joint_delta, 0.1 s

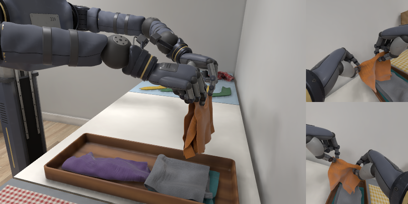R joints 84 40 -92 89 32 -34 83, 717 -108 218, 39 38 -84, 90 2 43, 0, tips 17 40 123, 16 57 124, 6 45 63, -10 43 56, -22 42 51. L joints 85 23 -93 81 29 -38 88, 720 -19 220, 36 -41 -84, -90 9 -43, 0, tips 15 -41 123, 16 -57 124, 6 -45 63, -10 -43 56, -22 -42 51. Torso joints 656. Base. Camera 832 -617 401, -39 86 -34, 90 43 4

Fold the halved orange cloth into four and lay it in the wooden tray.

R496491488424517608446500t501512496i503487495m500500500r499500500l501499500 L468459525457407469547500t502488495i502513495m500500501r500500500l500500500 B500500500
